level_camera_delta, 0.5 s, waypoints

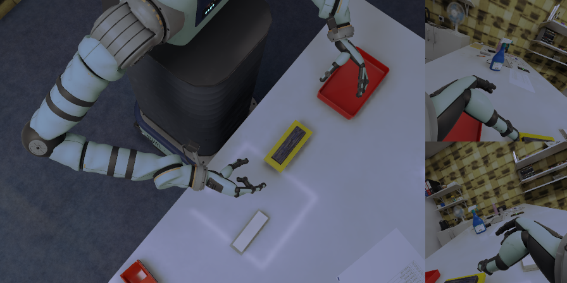R 105 1104 258, 83 32 45, 52 -19 -83, 41, tips 13 3 105, 13 77 105, 5 36 63. L 332 1091 481, -37 45 -81, -93 -11 36, 81, tips 13 10 103, 18 -89 104, 3 -89 105. Base. Camera 1243, 1 96 29, 100 -1 0

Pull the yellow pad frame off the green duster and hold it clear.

R544522532486482513489t500506500i500489500m500500500 L441531450527520477500 B500500500
